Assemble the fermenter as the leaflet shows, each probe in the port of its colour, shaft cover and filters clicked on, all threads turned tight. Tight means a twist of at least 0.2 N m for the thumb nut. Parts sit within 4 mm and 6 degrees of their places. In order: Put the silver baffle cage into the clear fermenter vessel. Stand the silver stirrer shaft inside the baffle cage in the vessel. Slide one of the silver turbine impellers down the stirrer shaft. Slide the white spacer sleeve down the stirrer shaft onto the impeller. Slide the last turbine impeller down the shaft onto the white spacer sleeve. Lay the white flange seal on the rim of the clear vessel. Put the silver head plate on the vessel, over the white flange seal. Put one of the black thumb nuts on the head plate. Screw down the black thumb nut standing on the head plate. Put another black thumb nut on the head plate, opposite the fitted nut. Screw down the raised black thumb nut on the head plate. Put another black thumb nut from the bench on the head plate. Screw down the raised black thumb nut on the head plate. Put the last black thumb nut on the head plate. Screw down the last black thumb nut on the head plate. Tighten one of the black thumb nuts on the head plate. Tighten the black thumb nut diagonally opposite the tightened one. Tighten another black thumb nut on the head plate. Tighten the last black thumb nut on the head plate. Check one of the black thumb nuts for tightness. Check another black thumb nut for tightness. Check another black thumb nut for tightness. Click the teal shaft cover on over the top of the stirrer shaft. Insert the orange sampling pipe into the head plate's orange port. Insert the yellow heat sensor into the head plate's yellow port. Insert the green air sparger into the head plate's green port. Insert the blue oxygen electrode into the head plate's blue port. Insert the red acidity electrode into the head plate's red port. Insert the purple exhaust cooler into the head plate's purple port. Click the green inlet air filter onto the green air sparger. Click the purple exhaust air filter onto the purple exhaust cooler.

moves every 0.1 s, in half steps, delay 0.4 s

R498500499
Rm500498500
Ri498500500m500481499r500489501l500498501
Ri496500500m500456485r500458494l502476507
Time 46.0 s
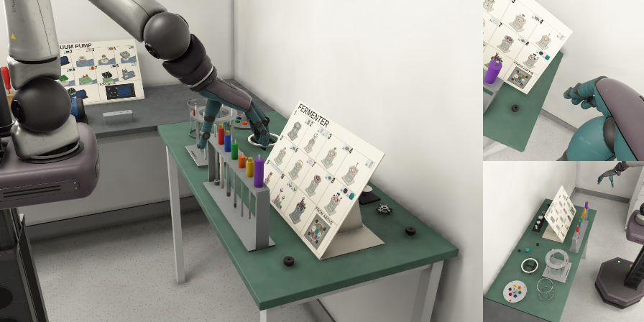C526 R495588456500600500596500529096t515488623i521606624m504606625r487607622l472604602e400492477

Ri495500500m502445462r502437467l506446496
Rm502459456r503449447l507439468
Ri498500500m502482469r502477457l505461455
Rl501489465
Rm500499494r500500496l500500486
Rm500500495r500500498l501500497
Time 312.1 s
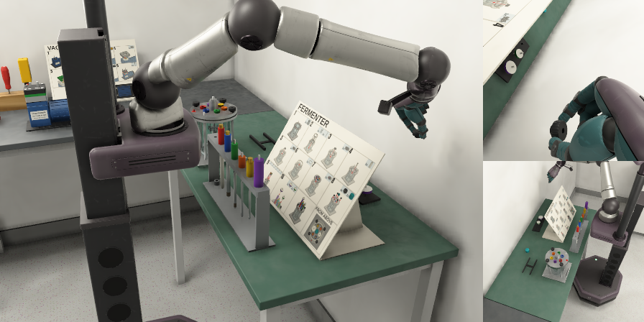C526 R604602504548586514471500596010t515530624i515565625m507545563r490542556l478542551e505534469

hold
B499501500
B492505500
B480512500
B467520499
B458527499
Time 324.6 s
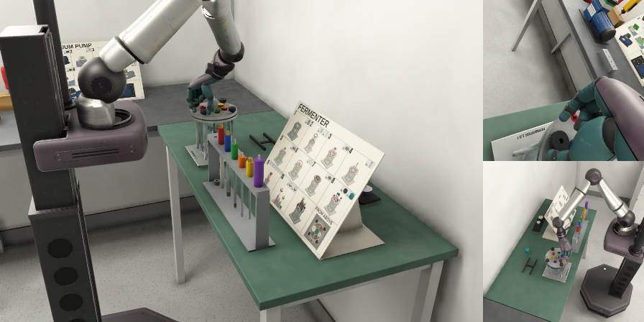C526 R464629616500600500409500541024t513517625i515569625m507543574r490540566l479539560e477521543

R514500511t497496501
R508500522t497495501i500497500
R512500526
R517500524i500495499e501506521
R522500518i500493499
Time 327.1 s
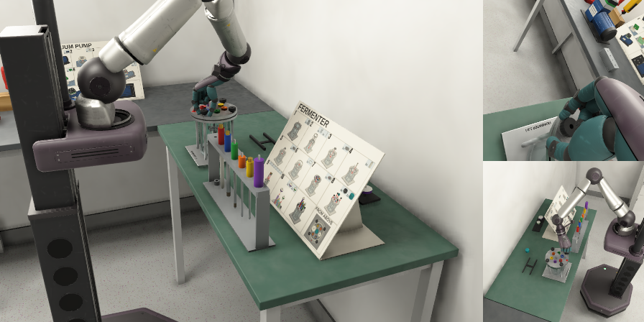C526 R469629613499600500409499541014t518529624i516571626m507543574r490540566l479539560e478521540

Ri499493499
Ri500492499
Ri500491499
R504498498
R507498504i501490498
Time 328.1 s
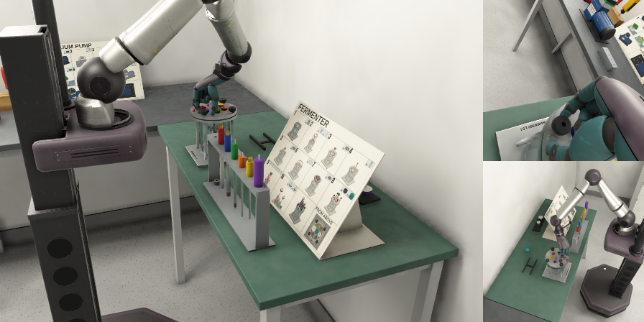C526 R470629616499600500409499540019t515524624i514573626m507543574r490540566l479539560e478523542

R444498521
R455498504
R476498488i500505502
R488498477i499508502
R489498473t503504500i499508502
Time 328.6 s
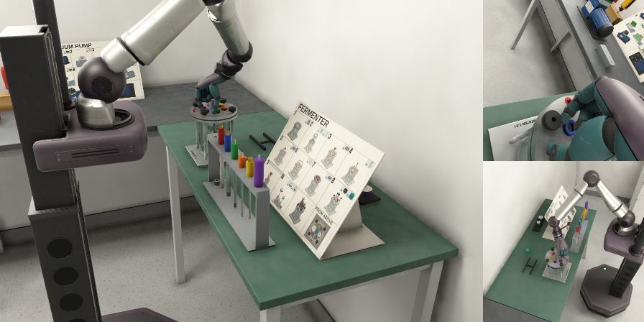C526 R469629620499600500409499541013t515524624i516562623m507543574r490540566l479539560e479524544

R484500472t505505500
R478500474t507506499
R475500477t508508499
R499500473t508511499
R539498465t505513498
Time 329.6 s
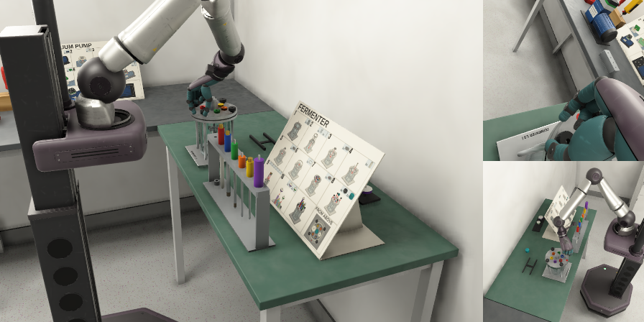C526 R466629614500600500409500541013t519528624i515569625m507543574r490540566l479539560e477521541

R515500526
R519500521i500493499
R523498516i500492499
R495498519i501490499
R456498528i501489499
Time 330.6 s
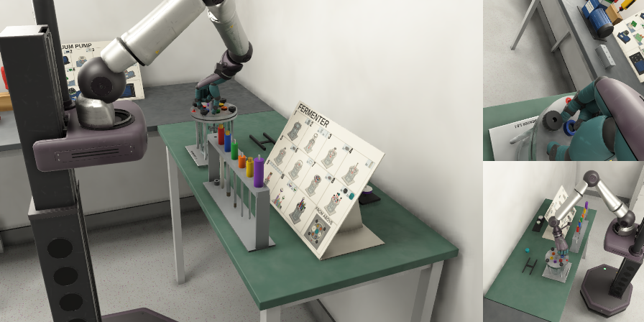C526 R469629620499600500409499541015t515525624i515566625m507543574r490540566l479539560e479524544

R484500472
R479500472t507505500
R475500477t509508499
R499500473t509511499
R538498466t506512498
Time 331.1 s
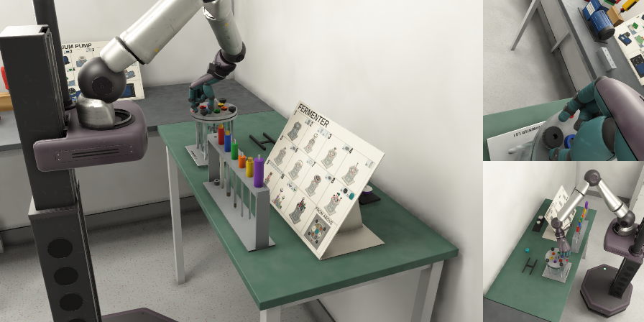C526 R466629619500600500409500541021t510520625i515569626m507543574r490540566l479539560e477522544

R553498471t502511498
R541500487t498502500
R521500507t496497501
R508500519t496495501
R509500523i499497499
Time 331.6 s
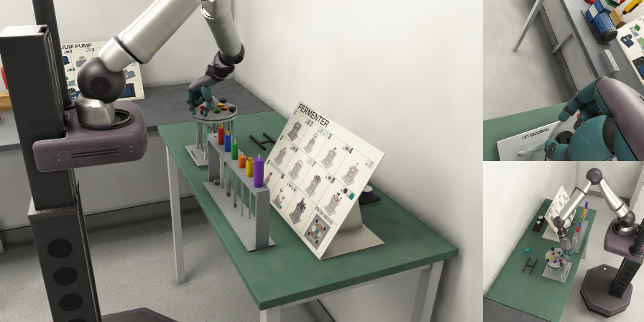C526 R466629614500600500409500541014t519527624i515569626m507543574r490540566l479539560e477521541

R514500524i499496499
R519500521i499494499
R523498516i499492499
R496500520i500491498
R457498530i501490498
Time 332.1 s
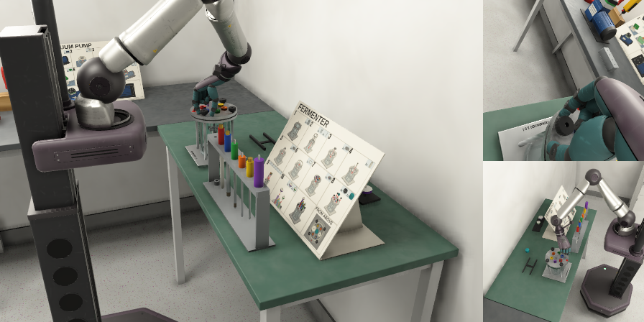C526 R470630615499600499408499540019t515525624i515574626m507543574r490540566l479539560e478523541

R443498523i501491498
R455498507i500498500
R477498487i500503501
R489498475i500504501
R489498473
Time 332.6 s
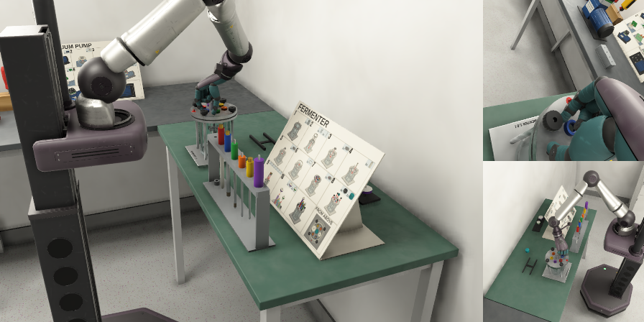C526 R469630620499600500409499541015t515525624i515566624m507543574r490540566l479539560e479524545

R484500472t506504499
R478500474t507506499
R475500477t508508499
R499500473t508511499
R539498465t505513499
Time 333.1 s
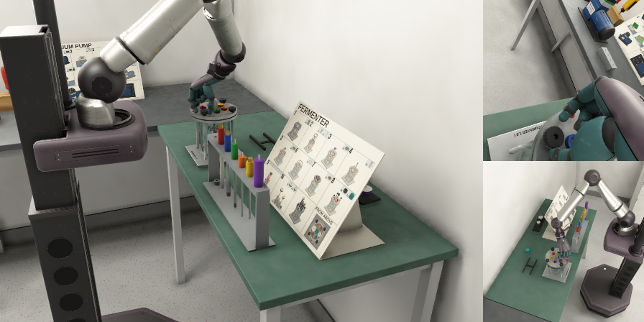C526 R466630618500600500409500541021t510520625i515569625m507543574r490540566l479539560e478522544

R554498472t502511499
R543500489t498502500
R519500508t497496500
R508500519t497495501
R509500523
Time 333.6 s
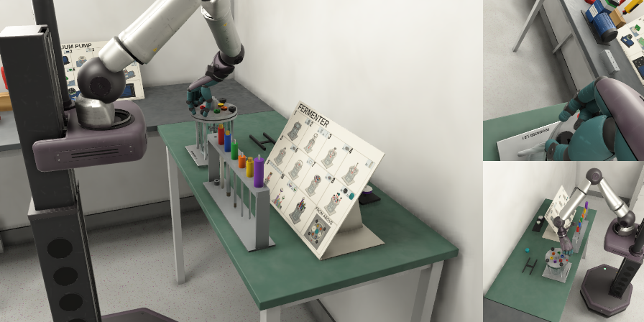C526 R466630614500600500409500541014t519528624i515569625m507543574r490540566l479539560e477521541

R515500526i499496500
R519500521i499494500
R523498516t499500500i499492499
R496500520i500490499
R457500530i501490498
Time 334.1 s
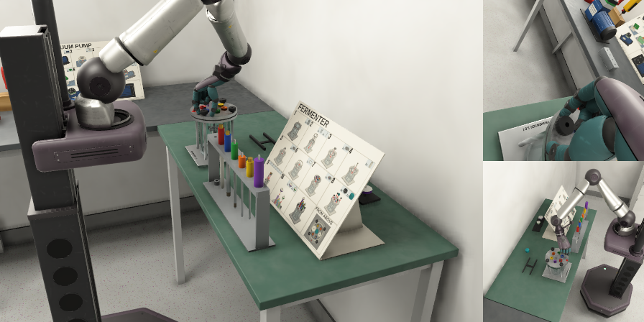C526 R470630615499600499409499540019t516525625i515574626m507543574r490540566l479539560e479523541

R443498523i501491498
R455498507t499500499i500498499
R476498488i500503500
R489498475i500504501
R489498473t502504500
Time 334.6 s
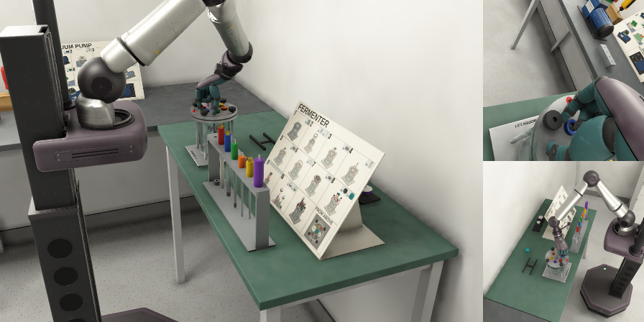C526 R470630620499600500409500541016t515524625i515566625m507543574r490540566l479539560e479524544

R484498472t505505500
R483498476t507506500e491488492
Rt508509499
Rt508511499
Rt506512498
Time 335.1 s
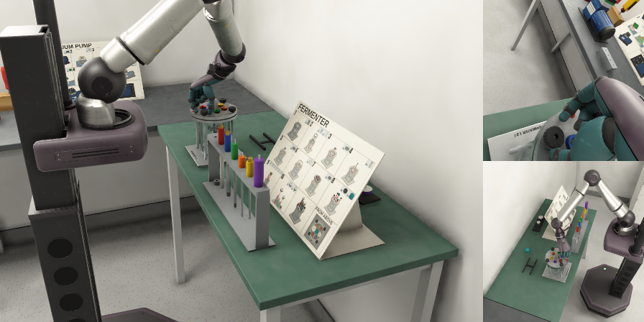C526 R466630618500600500409500541022t510519624i515569625m507543574r490540566l479539560e478523544

Rt503512498
Rt501512498
Rt499511498
R493498499t498510498
R485498496t496510498
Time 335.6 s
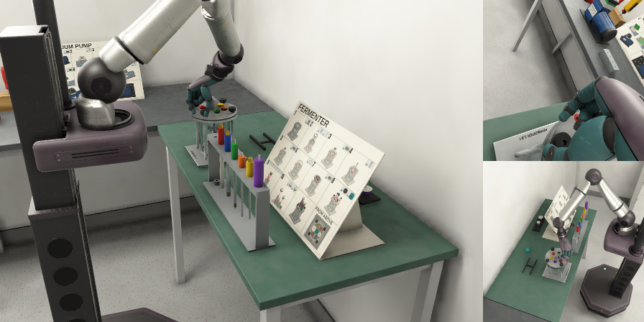C526 R464630616500600500409500541020t519521625i515569625m507543574r490540566l479539560e477521543

R497498487t495509499
R532498474t494509499
R554498472t494506499
R548498485
R527498502t498496500
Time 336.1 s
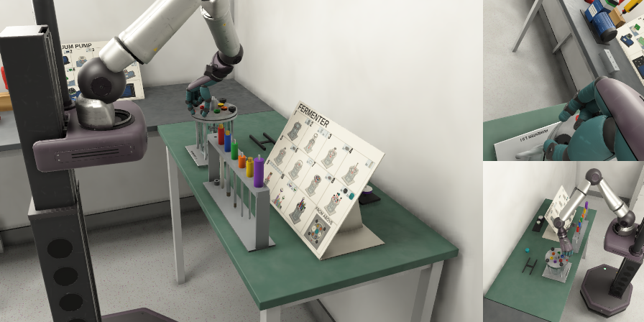C526 R463630615499600499409500541015t520526624i515569625m507543574r490540566l479539560e477521543

R510498516t501493501
R508498522t501493501
R512500526t501495501
R518500522i499495499
R524498518i499493499
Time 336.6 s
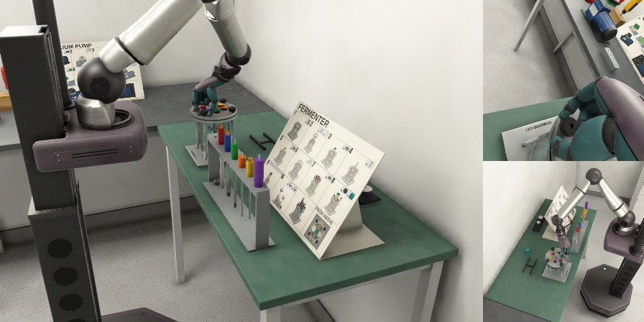C526 R469630613499600500409499541012t513531623i516572626m507543574r490540566l479539560e478522540

R508498519i500491499
R468498526t501501500i501494499
R444500524t501500500i501495499
R450498511
R471498494
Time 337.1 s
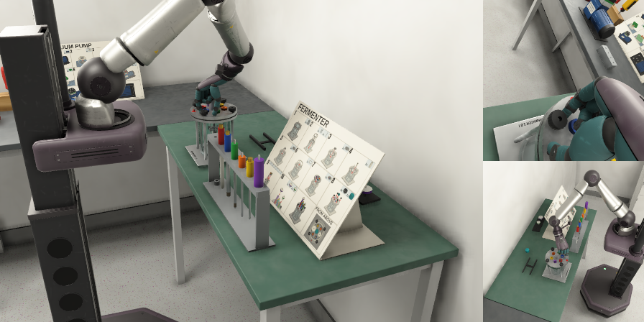C526 R472630618499600500409499541019t515525624i514574626m507543574r490540566l479539560e479524543

R488498480i500501501
R489498473
R484498472t504505499
R479498472
R475500477t507508499
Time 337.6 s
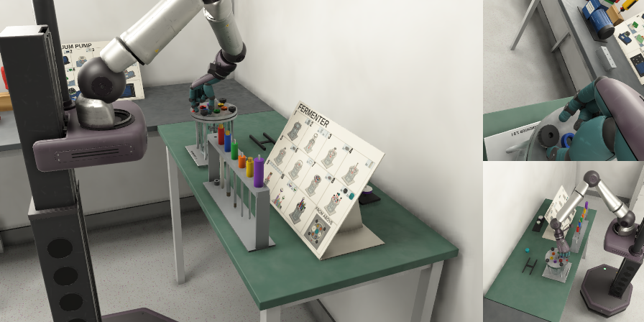C526 R466630620500600500409500541020t513521625i515568625m507543574r490540566l479539560e478523546

R491500477t507511499
R528498469t506513499
R551498469t503512499
R548498483t500507499
R526500500t498498500
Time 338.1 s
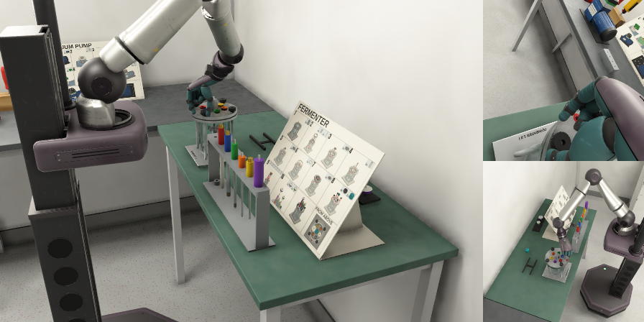C526 R464630616500600500409500541024t515517625i515570626m507543574r490540566l479539560e477521543

R510500516t497495500i500499499
R508500522t497495501
R514498524i499496499
R518498522i499494499
R523498519t500499500i499492499
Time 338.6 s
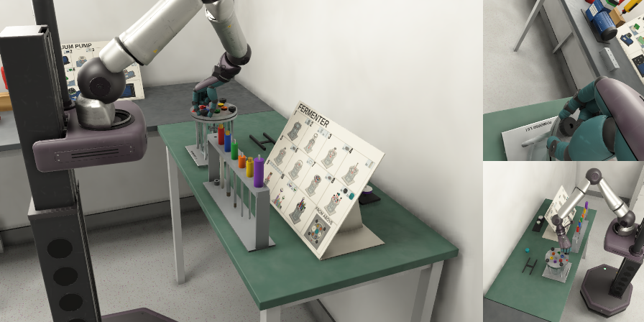C526 R469630613499600500409499541014t517529624i516572626m507543574r490540566l479539560e478522540

R508498519i500490499
R468498526i501489499
R444498524i501490498
R449498512
R471498494i500503500
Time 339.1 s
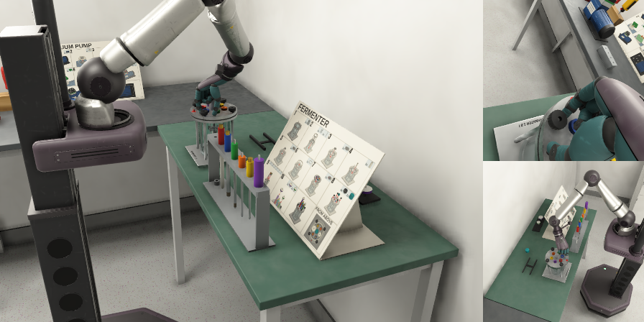C526 R472630618499600500409499541019t515524624i514574626m507543574r490540566l479539560e479524543

R488498480i500505501
R489498473t502505499i500505501
R484500472
R479500472t506506500
R476500475t508508500
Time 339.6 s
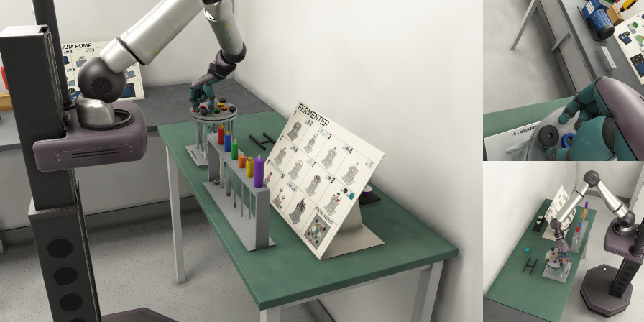C526 R466630620500600500409500541019t513520625i515565624m507543574r490540566l479539560e478523545

R489498473t510510499
R526498465t511513499e501498483
R549498468t507514498
R548500483t501506499
R527500502t497498500
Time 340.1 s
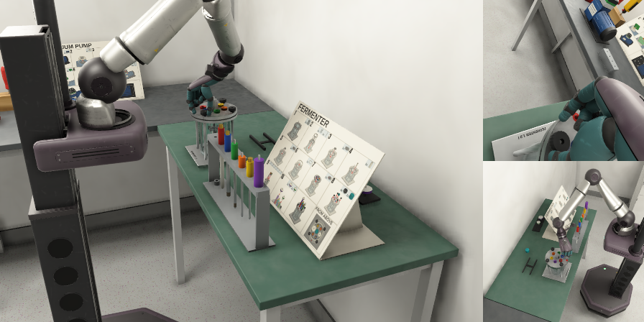C526 R464630616500600500409500541025t510516625i515569625m507543574r490540566l479539560e477522542

R510500516t496495501
R506498521t496495501
Ri499496500
hold
Ri499494499
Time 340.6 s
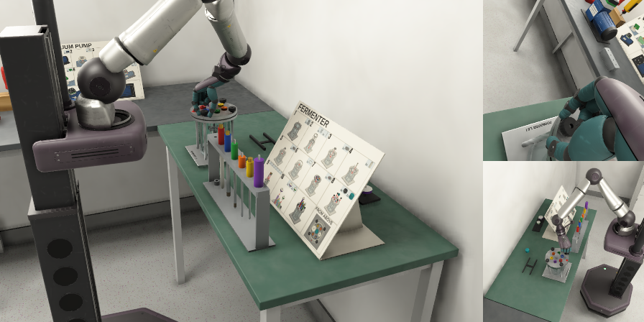C526 R470630613499600500409499541014t518528624i516572626m507543574r490540566l479539560e478522540

Ri499492499
Ri499491499
Ri500490498
R499494502
R489482507i501489498
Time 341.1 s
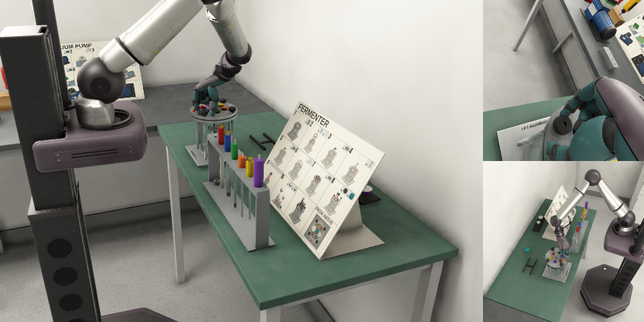C526 R470630615499600499409499540019t515525624i515574626m507543574r490540566l479539560e479523542

R484470507i501489498
R485456506i501490498
R489456501i501492498
Ri500499500
R497484497i499505501
Ri499507502
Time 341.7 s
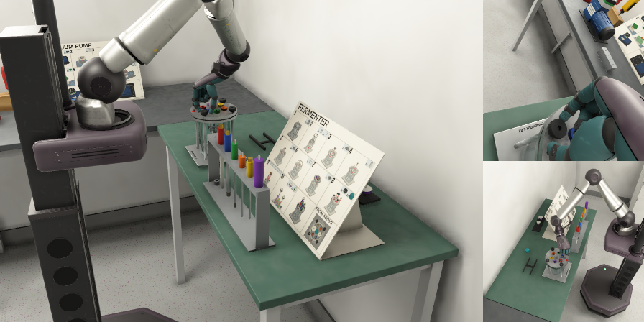C526 R469627617499600500409500541016t515525624i515567625m507543574r490540566l479539560e478522542

Ri500505501
hold
hold
Rt500499500i500502500m499500501
Rt500492501i501508501m499499508
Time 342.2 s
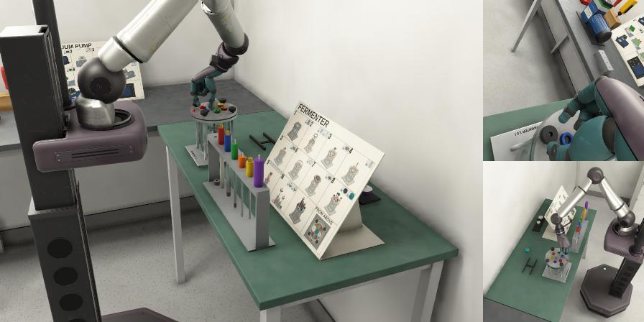C526 R468623617499600500409500541016t515525624i515568625m507543574r490540566l479539560e475519541

Rt500483502i501521502m498511532
Rt500472500i504528500m498541547
Rt500472498i506524498m500554540
Rt500480497i506513498m502547518
Ri504507499
Ri502505499m501514499
hold
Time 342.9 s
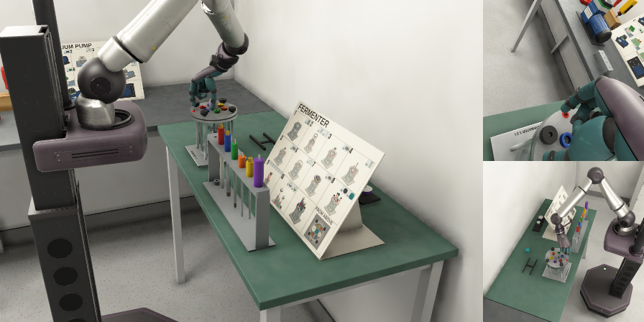C526 R468623617499600500409500541049t515508626i517589627m505554607r490540566l479539560e475519541

R500498497500510500500t500510501i501488501m500488500
R500498497500528500500t500511501i500489501m500488500
R498498496500548500500t500514501i500488500m500488500
R498498496501562498500t500512500i500490500m500488500
R497498497501570498500t500512500i500489500m500488500
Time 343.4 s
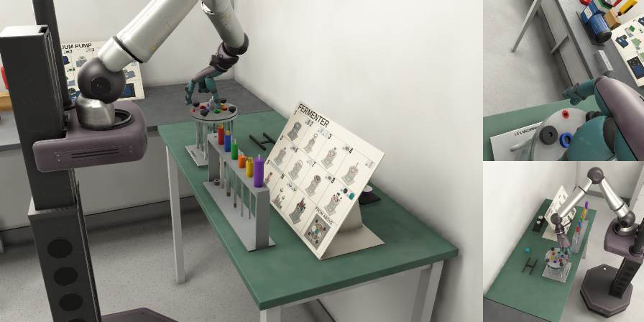C526 R468623617499600500409500541096t515488623i523605624m506605625r490540566l479539560e475519541

R500498497501572498500t500512500i500489500m500488500
R500500497500574500500t500511500i500489500m500488500
R500500497500574500500t500510500i500488500m500489500
R500500497500574500500t500509500i500495500m500495500
R500498497500574500500t500502500i500495500m500497500
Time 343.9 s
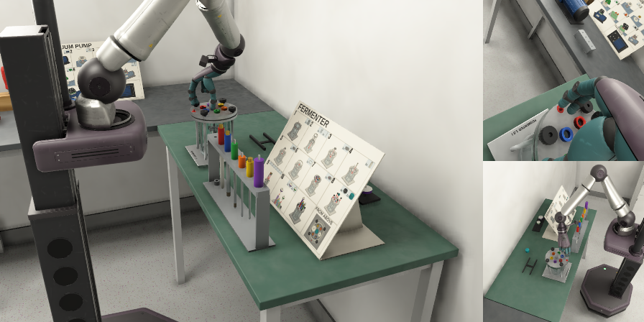C526 R468623617500600500424500566063t515507625i523586626m506584625r490540566l479539560e471515537

R500498497501576498500t500503500
R498498496501576498500t500502499i500496499m500497499
R498498496501574498500t500502500i500499500m500499500
R498498496498574499500
R500498497498574499500
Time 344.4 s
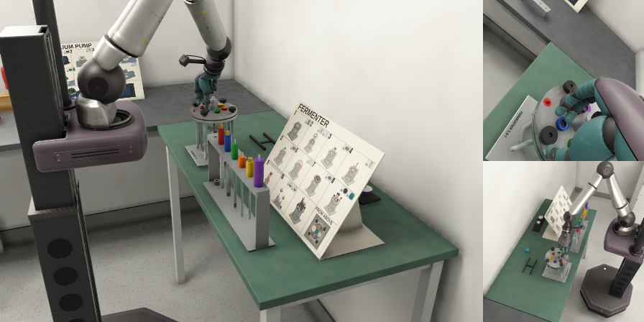C526 R468623617499600500465500594036t515521625i523573626m506572625r490540566l479539560e464508533

R500498497498574499500
R500498497501574498500e431472549
R500498497501574498500e430476554
R498498496501576498500
R500498497498576499500
